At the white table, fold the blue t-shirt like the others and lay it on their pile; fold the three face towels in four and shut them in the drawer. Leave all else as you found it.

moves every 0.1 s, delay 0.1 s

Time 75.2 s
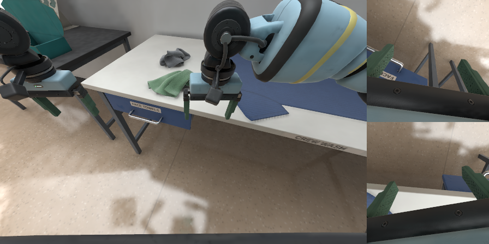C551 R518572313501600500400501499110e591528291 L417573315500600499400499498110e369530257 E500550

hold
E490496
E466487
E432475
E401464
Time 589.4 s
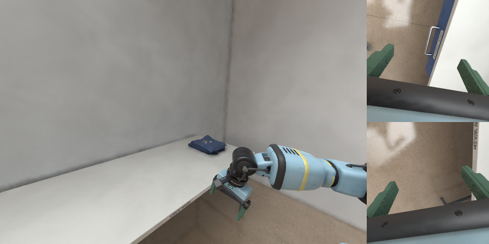C512 R541607355483597519436475573109e620554312 L379589237483597519437475573110e380565156 E460512

B514465500
B515464500
B515463500
B515463500
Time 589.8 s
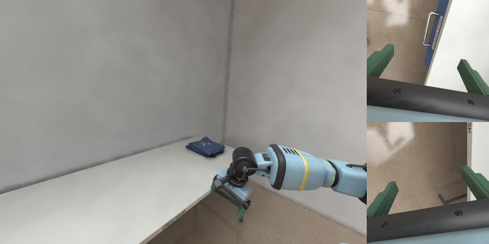C512 R541607355483597519436475573109e620554313 L379589237483597519437475573110e380565156 E460512

B515463500
B516462500
B516461500
B516461500
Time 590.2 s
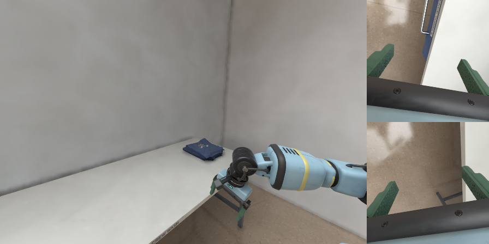C512 R541607355483597519436475573109e620554313 L379589237483597519437475573110e380565156 E460512

B516461500
B516460500
B517459500
B517459499
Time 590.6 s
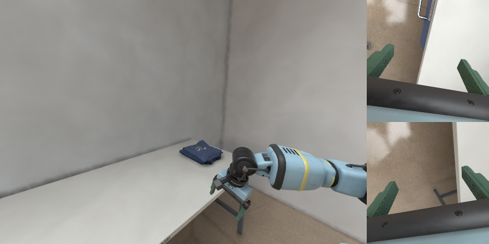C512 R541607355483597519436475573109e620554312 L379589237483597519437475573110e380565156 E460512

B517459499
B517459500
B517459500
B517458500
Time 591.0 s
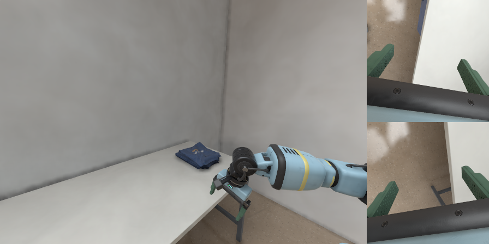C512 R541607355483597519436475573109e620554312 L379589237483597519437475573110e380565156 E460512

B517458500
B517458500
B517458500
B517458500
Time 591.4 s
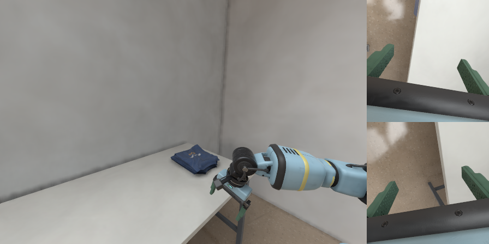C512 R541607355483597519436475573109e620554312 L379589237483597519437475573110e380565155 E460512

B517458500
B518458500
B518457500
B517457500
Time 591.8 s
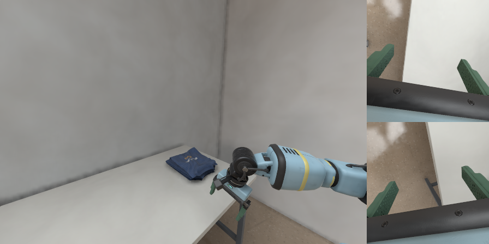C512 R541607355483597519436475573109e620554312 L379589237483597519437475573110e380565156 E460512

B517458500
B517459500
B517459499
B517459499
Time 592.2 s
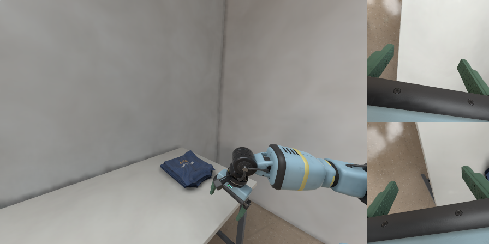C512 R540607355483597519436475573109e620554312 L379589237483597519437475573110e380565156 E460512

B517459500
B516459500
B516459500
B516460500
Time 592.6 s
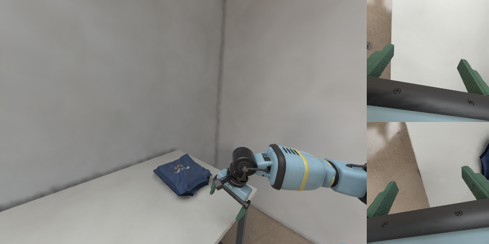C512 R541607355483597519436475573109e620554312 L379589237483597519437475573110e380565156 E460512

B517461500
B516461500
B516462500
B516462500
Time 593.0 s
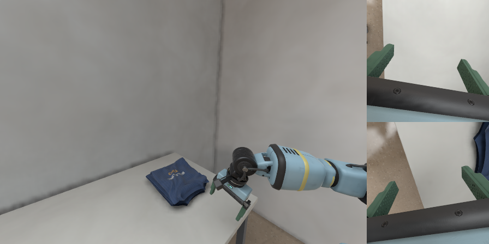C512 R541607355483597519436475573109e620554312 L379589237483597519437475573110e380565156 E460512

B515463500
B515463500
B515464500
B515464500
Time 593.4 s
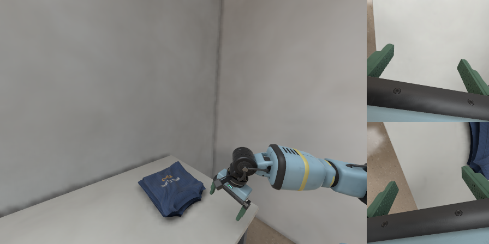C512 R541607355483597519436475573109e620554312 L379589237483597519437475573110e380565156 E460512

B514465500
B514466500
B514466500
B514466500
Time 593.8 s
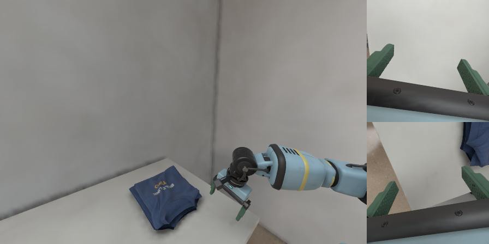C512 R541607355483597519436475573109e620554312 L379589237483597519437475573110e380565156 E460512

B513468499
B513469499
B512469500
B512470500
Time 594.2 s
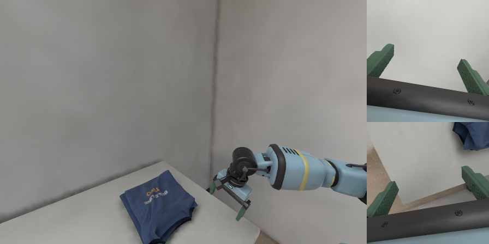C512 R541607355483597519436475573109e620554312 L379589237483597519437475573110e380565156 E460512

B512472500
B511473500
B511473500
B511474500
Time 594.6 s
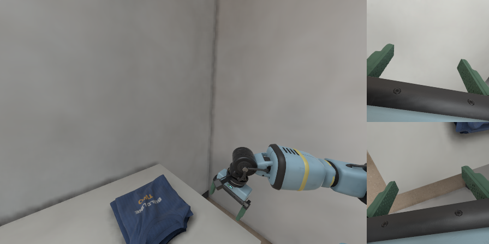C512 R541607355483597519436475573109e620554312 L379589237483597519437475573110e380565155 E460512

B510475500
B509476500
B509477500
B509479500
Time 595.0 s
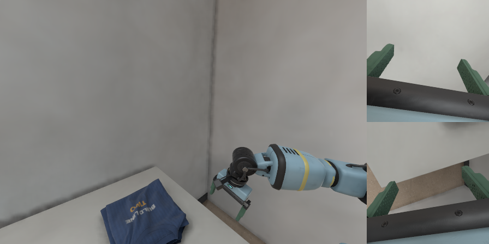C512 R541607355483597519436475573109e620554312 L379589237483597519437475573110e380565156 E460512

B509480500
B508480500
B507481500
B507483500
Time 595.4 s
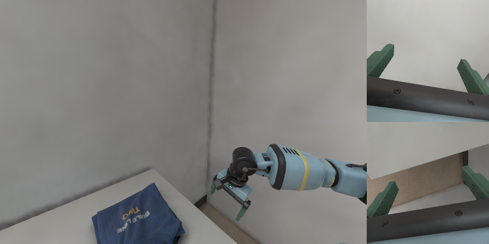C512 R541607355483597519436475573109e620554312 L379589237483597519437475573110e380565156 E460512

B507484500
B506485500
B506486500
B505488500
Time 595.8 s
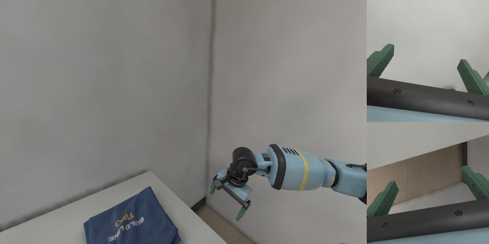C512 R541607355483597519436475573109e620554312 L379589237483597519437475573110e380565156 E460512

B505489500
B504490500
B504491500
B503492500
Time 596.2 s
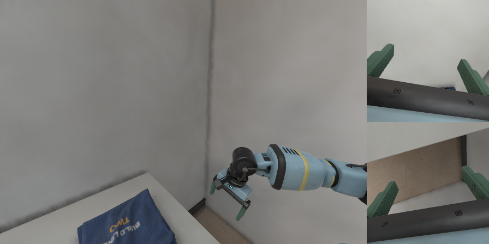C512 R541607355483597519436475573109e620554312 L379589237483597519437475573110e380565156 E460512

B502493500
B502495500
B502496500
hold
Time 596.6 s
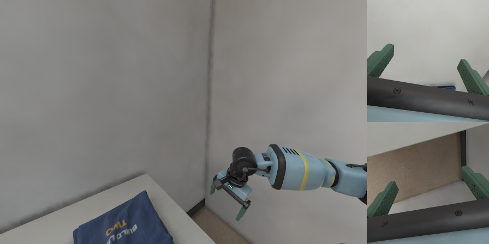C512 R540607355483597519436475573109e620554312 L379589237483597519437475573110e380565156 E460512

B501499500
hold
hold
hold
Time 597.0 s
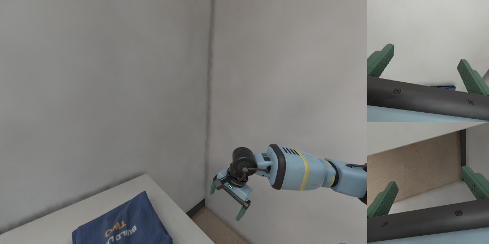C512 R541607355483597519436475573109e620554312 L379589237483597519437475573110e380565156 E460512

E502501
E516510
E543526
E570544
E583552
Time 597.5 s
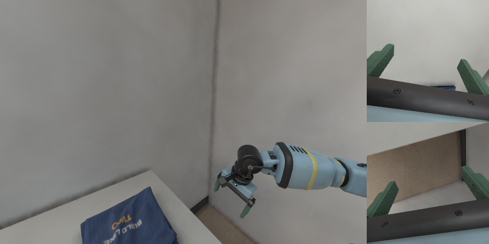C514 R548606352484597520441475576109e625553305 L380588244485597520441475577110e376564163 E463514

E574546
E547529
hold
hold
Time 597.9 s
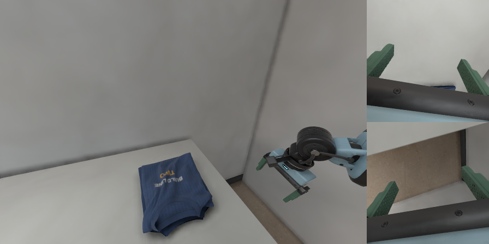C526 R586602331491597524468475591109e643548261 L391583281492597524468475591110e362559206 E482525

hold
hold
hold
hold
R488501508500507503494
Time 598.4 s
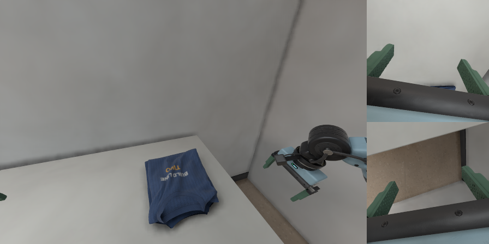C526 R587601330492597524469475592109e644548259 L392583283492597524470475592110e362559208 E483526

R476501516500514505487
R471502520500516506500
R471502520500516507493
R472501520500516507500
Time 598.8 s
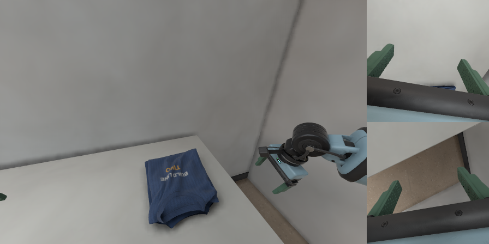C526 R578602336489596526489473596090e641554268 L392583283492597524470475592110e362559208 E483526

R472501519501516506493
R471501520501517506500
R472502519500516507493
R472502519500516507500
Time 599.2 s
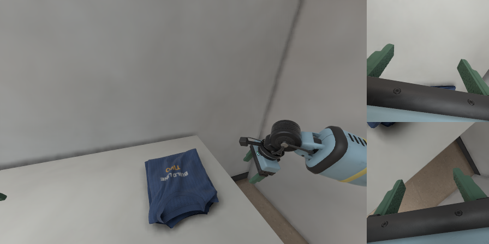C526 R565603344487595529516473595076e633563280 L392583283492597524470475592110e362559208 E483526

R472501520500517506493
R471501520501516506500
R471502520501516506493
R472502520500516507500e476509520
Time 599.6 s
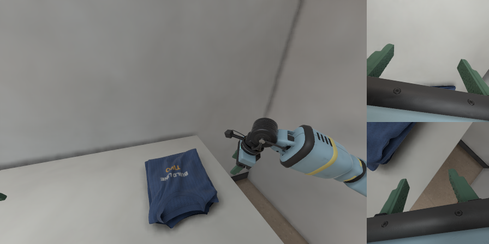C526 R553603353486593533540475588062e624569290 L392583283492597524470475592110e362559208 E483526

R472501520500516507493
R472501519501516506500
R472502519501517506493
R472502520500517507500
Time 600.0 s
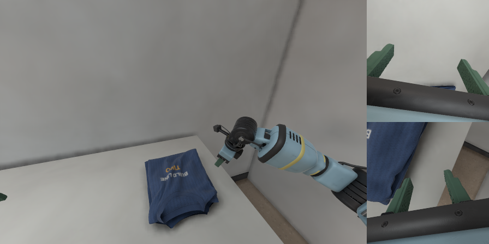C526 R541604361485592537563480575048e612574299 L392583283492597524470475592110e362559208 E483526

R472502520500516507493
R472501519501516506500
R473501519501516506497
R478505518500513506500
